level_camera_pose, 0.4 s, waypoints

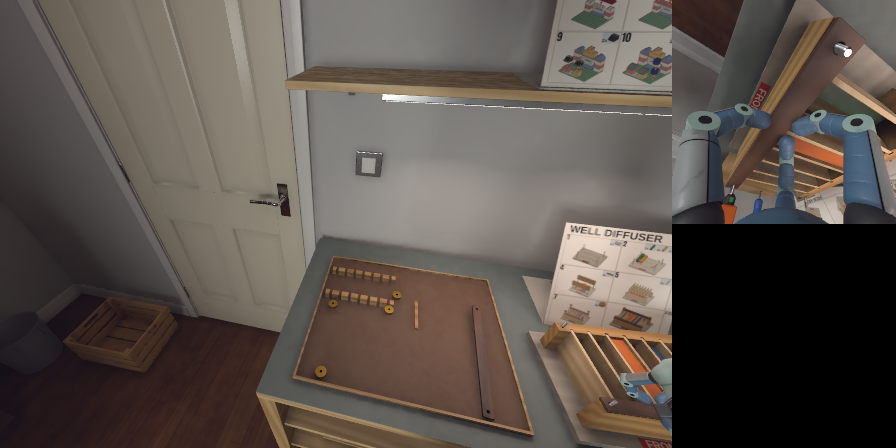R 625 607 203, 12 99 4, 13 -5 99, 23, tips 0 -24 133, 13 11 129, -13 11 130. Base. Camera 1574, 0 60 80, 100 0 0
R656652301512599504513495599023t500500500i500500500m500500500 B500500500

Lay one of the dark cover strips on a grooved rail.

R656652301512599504513495599039t500491502i510504501m489505501
